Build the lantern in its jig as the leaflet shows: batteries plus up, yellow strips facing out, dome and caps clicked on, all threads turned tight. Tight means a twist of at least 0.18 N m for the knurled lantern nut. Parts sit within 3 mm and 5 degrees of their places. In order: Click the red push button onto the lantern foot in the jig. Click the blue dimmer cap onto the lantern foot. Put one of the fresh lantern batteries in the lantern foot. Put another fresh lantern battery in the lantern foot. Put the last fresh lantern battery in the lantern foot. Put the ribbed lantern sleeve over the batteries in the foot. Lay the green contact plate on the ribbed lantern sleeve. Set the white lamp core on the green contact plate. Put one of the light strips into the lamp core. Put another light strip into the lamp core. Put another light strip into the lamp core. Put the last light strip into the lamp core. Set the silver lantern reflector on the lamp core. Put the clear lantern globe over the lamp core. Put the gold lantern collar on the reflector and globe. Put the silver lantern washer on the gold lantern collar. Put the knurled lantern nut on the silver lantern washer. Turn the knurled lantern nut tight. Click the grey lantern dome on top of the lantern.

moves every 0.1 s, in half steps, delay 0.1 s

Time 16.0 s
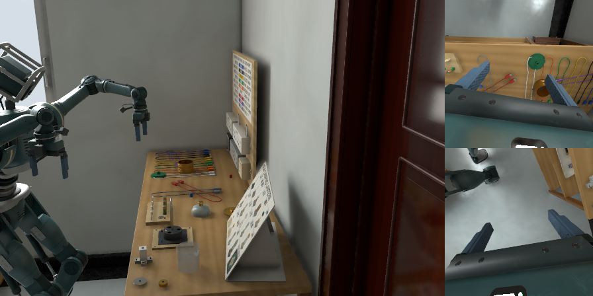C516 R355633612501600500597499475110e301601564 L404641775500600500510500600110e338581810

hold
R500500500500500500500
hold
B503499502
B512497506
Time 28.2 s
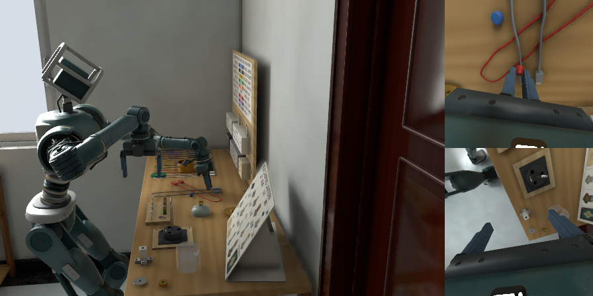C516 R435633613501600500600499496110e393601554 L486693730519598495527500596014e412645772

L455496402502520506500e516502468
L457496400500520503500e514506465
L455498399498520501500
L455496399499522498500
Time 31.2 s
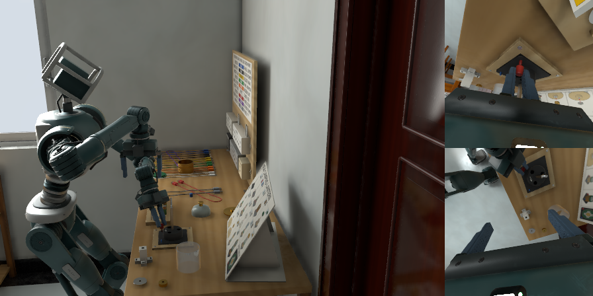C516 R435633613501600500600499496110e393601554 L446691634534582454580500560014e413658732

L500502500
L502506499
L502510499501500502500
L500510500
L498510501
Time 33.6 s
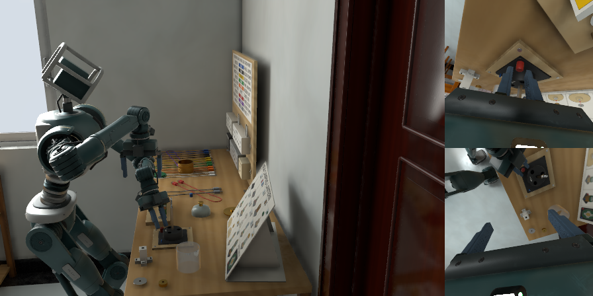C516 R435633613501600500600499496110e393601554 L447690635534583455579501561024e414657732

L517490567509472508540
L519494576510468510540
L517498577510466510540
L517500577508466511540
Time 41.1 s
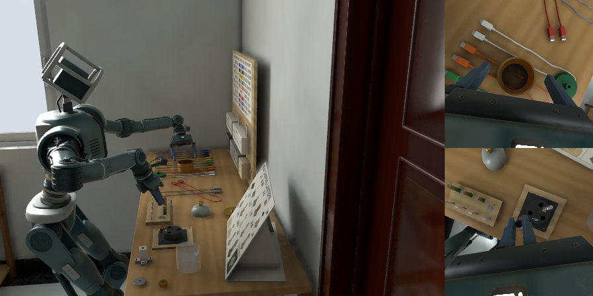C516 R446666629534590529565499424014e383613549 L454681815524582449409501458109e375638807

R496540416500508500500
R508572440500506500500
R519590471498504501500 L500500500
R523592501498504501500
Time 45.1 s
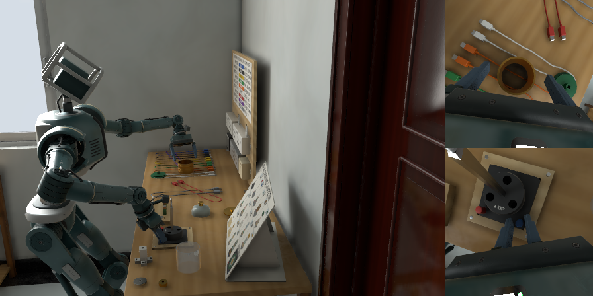C516 R449691615536590526560499420027e381616549 L454681815524582449409501458109e375638808

R475468533498516504500
R482480560498520504500
R494488584498522504500
R500490594498522504500
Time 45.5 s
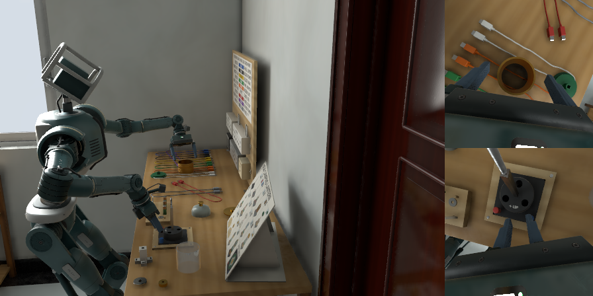C516 R445686625536591520551499414028e392615552 L454681815524582449409501458109e375638808

R500490594498522504500e623492566
R498490596498522504500e620490578
R500490594500524503500e611496590
R500490594501524504500e597500598
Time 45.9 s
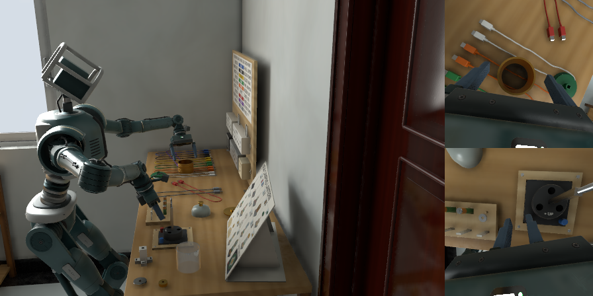C516 R445684649537592512533499406028e418614569 L454681815524582449409501458109e375638808

R498490596501522504500e586500603
R497490594501522504500
R498492588500520503500
R500502564500514503500
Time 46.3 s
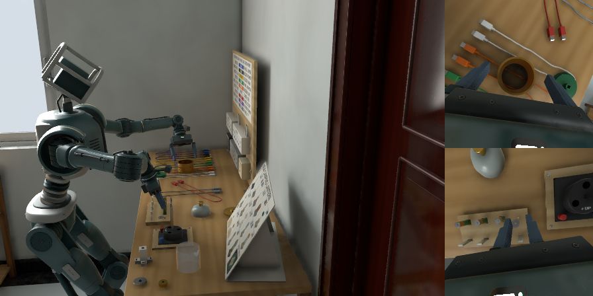C516 R445682667535593507519500402028e434615592 L454681815524582449409501458109e375637808

R500514540500510503500
R500512517
hold
hold
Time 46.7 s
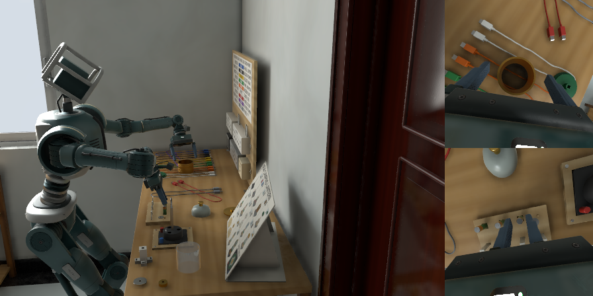C516 R445684674534594504513500401028e437616599 L454681815524582449409501458109e375637808

hold
hold
R500520500
R498538501
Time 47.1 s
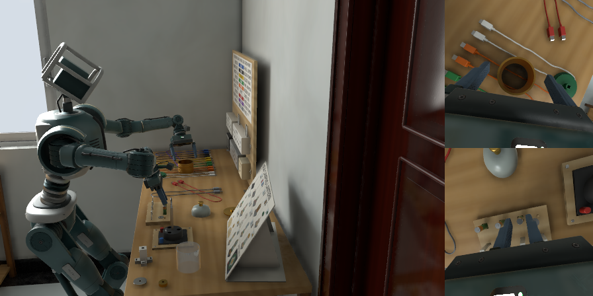C516 R445684674534594505513500401028e436617599 L454681815524582449409501458109e375637808

R500536500
R500522500
R500512500e501498502
R500504500e501496502
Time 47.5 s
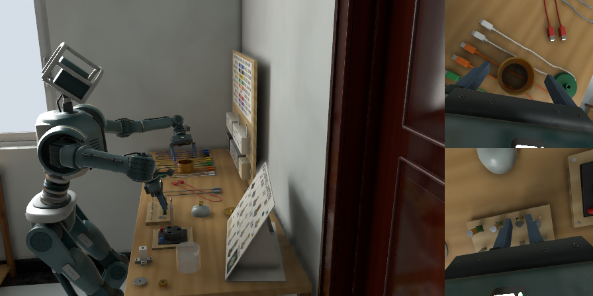C516 R445691674534594505513500401028e437620599 L454681815524582449409501458109e375637808

hold
R500498500500500500481
hold
R500500500
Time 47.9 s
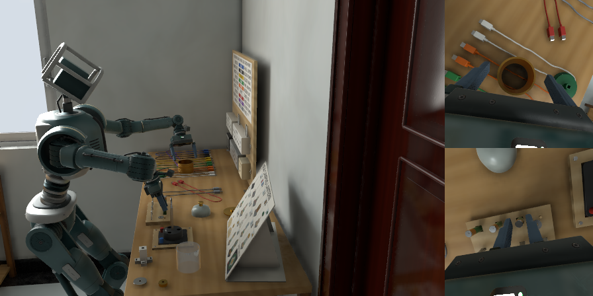C516 R445691674534594505513500401021e437620599 L454681815524582449409501458109e375638808

hold
hold
hold
R500502500500500500495
R500502500500500500504
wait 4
R500482500
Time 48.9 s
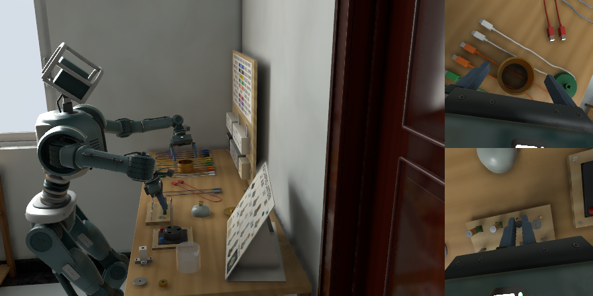C516 R445691674534594505513500401013e437620599 L454681815524582449409501458109e375638808

R501464494500502500500
R505462466500512500500
R511470437500524500500
R512478419500532500500e471482434
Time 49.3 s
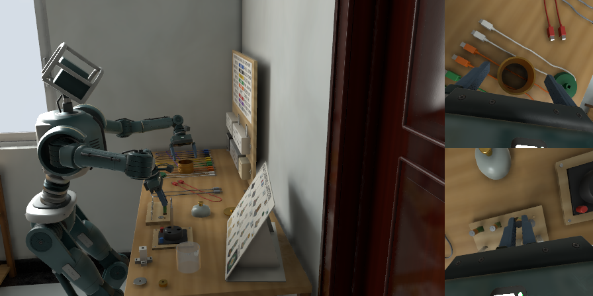C516 R446684667535594502504500400013e434616593 L454681815524582449409501458109e375638808

R514482411500536500500e465482432
R514484408498536501500e461488430
R516486407498536501500e454490434
R520490406500534500500
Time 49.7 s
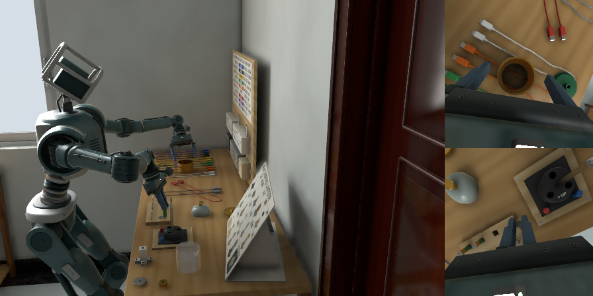C516 R449680647534594493477501403013e425613577 L454681815524582449409501458109e375638807

R521494410500530500500
R522502429497520500500
R524510452497510500500
R518508477
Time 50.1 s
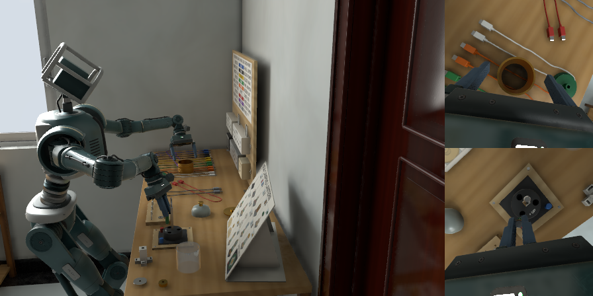C516 R455681631532594486461500408013e416614568 L454681815524582449409501458109e375638808

hold
R500500500
hold
hold
R500504500
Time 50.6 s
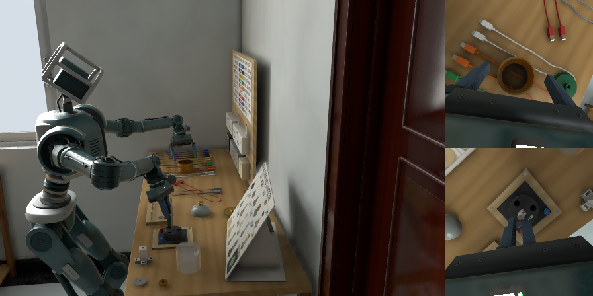C516 R455681631532594487462500408013e416614567 L454681815524582449409501458109e375638808

R500508503
R500510503
R500510500
R500510500
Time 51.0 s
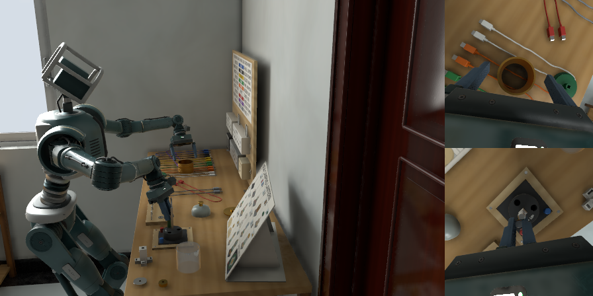C516 R455683631532594487462500408013e416615567 L454681815524582449409501458109e375638808

R500510500
R500510500
R500510500
R500510500
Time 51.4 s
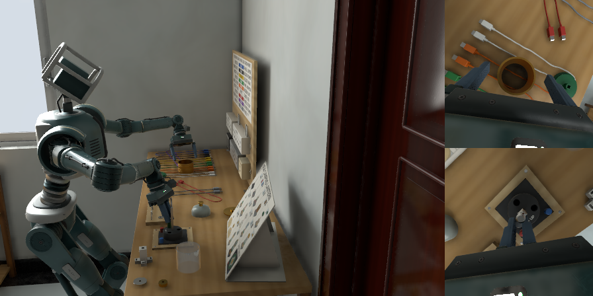C516 R455685631532594486462500408013e416616568 L454681815524582449409501458109e375638808

R500510500
R500510500
R500512500
R500512500
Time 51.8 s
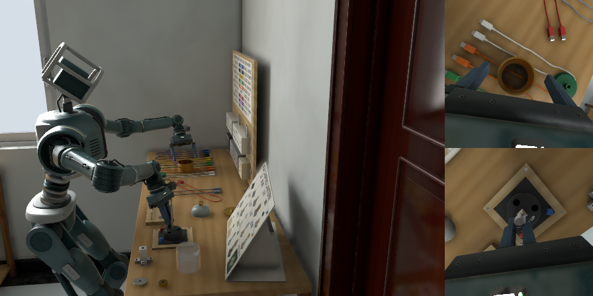C516 R455688631532594487462500408013e417617568 L454681815524582449409501458109e375638808

R500510500
hold
R500500500
hold
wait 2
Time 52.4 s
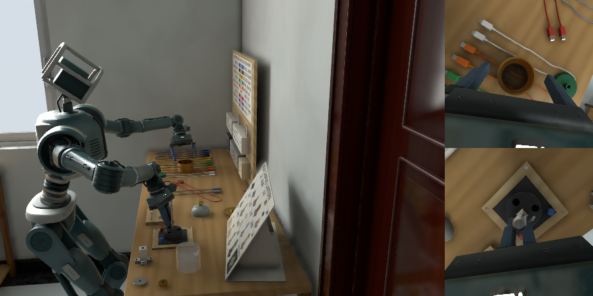C516 R455688631532594487462500408013e417617568 L454681815524582449409501458109e375638808

hold
hold
R500500500500500500510
hold
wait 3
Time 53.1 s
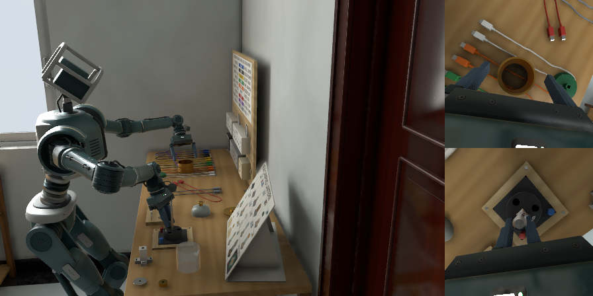C516 R455688631532594487462500408023e417617568 L454681815524582449409501458109e375638808

hold
R500478500
R498456504500498500500
R495456526501490502500
R489472553501480504505
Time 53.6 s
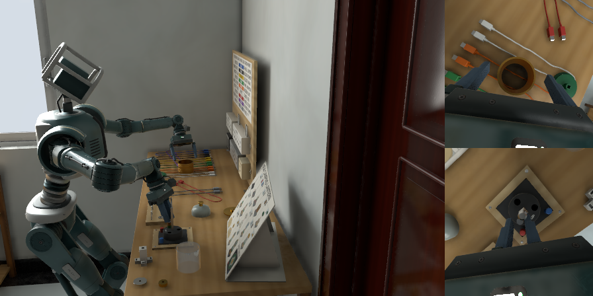C516 R454681635532594489466500406023e417615568 L454681815524582449409501458109e375638808

R486488572502470506500
R483498582502466506500e543496548
R483502585502466506500e544496557
R483502585502466506500e541498556
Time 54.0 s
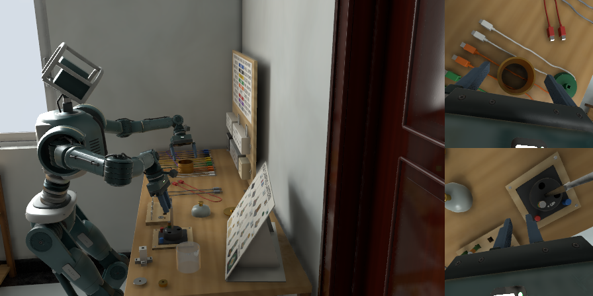C516 R451680650530595496488500401028e426614578 L454681815524582449409501458109e375638808

R483504585502466506500
R483504585500466507500
R483502585500466507500
R482502583500466507500
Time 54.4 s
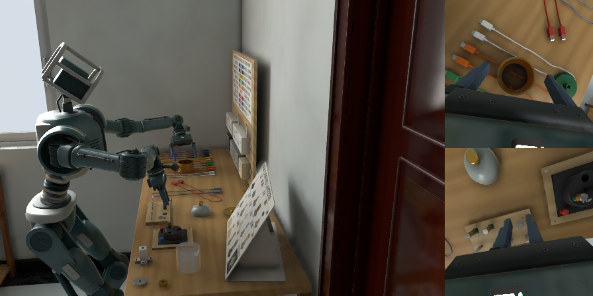C516 R446681671524597504517500401028e434615592 L454681815524582449409501458109e375638808

R480504581499466506500
R482504577499470506500e523498568
R488510558501478504500
R493518535501486502500
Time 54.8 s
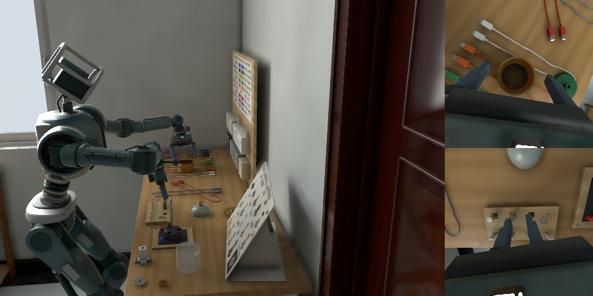C516 R443682685520598507535500406028e439616606 L454682815524582449409501458109e375638808

R496514515501492502500
hold
R500500500
hold
R500504500
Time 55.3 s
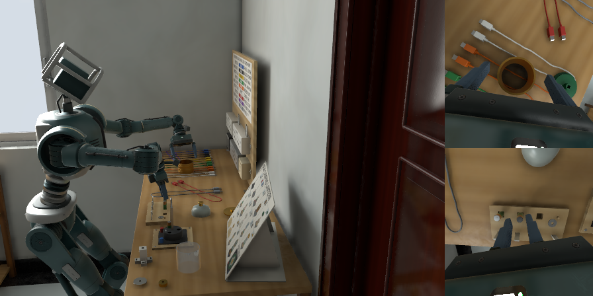C516 R443684687519598508538501408028e439617608 L454681815524582449409501458109e375638808

R500520500
R499536498
R499536498
R500524500
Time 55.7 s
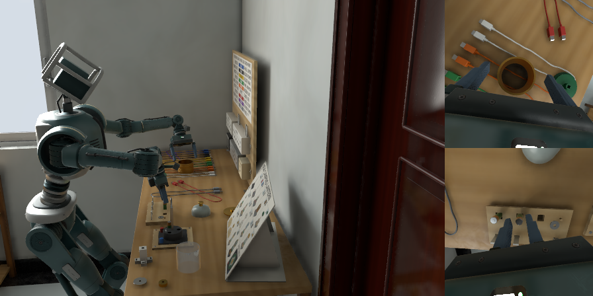C516 R443690687519598508538501408028e439620608 L454681815524582449409501458109e375638808

R500512500
hold
R500500500
R500500500500500500481
hold
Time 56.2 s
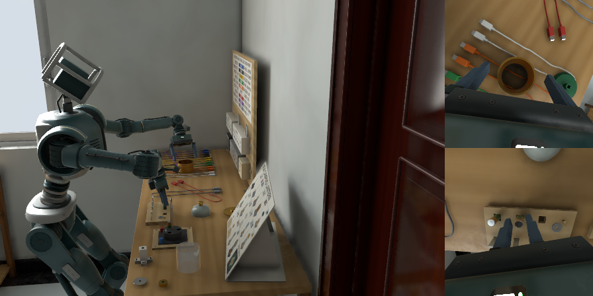C516 R443691687519598509538501408028e439621609 L454681815524582449409501458109e375638808

hold
hold
hold
hold
R500500500500500500495
R500500500500500500504
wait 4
R500480500
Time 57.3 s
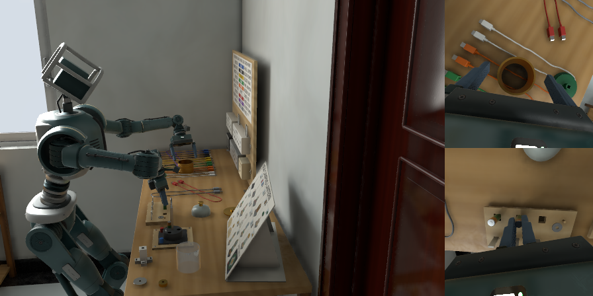C516 R443691687519598509538501408013e439621608 L454681815524582449409501458109e375638808

R499456498
R498430494500498500500
R495414486500496500500
R492408469500490500500
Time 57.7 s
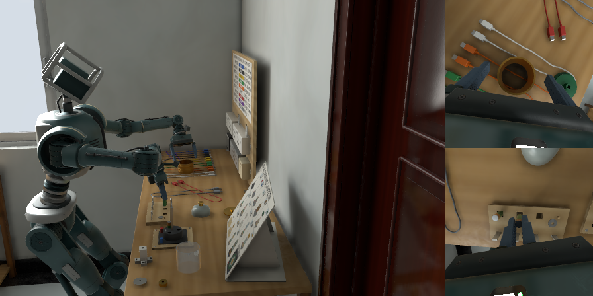C516 R442677685519598509539501408013e439614606 L454681815524582449409501458109e375638808

R484414447500484500500e479450441
R478432427500480500500e467460418
R473450413498476501500e456476406
R473466403498472501500e441490392
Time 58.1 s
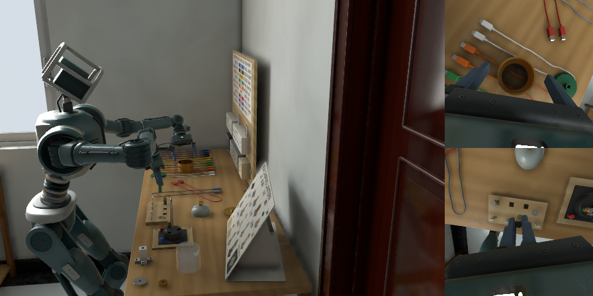C516 R439663673518598511550501414013e432606588 L454681815524582449409501458109e375638807

R477474398498470501500e427498390
R489478394498468501500e412506391
R503480396498466501500e405510401
R520480399498468501500
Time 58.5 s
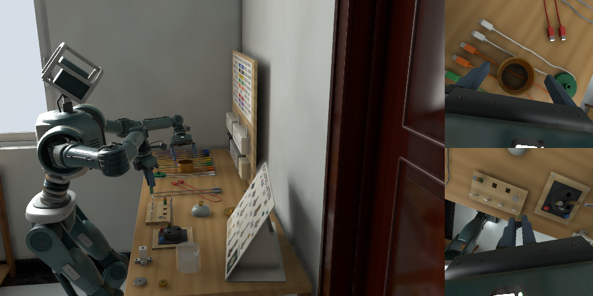C516 R435657651515598515569500428013e413606565 L454681815524582449409501458109e375638808

R534478401498468501500
R546482407500468500500
R555490412500468500500
R559518425499470498500
